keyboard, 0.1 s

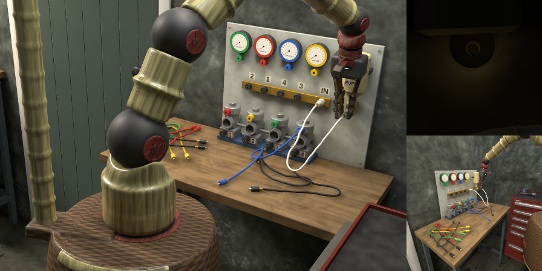R 434 530 1449, 9 98 16, 85 1 -53, 19. Base. Camera 746, 1 39 92, 100 -3 0

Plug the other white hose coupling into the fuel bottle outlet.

> a1 f1 s2 z9
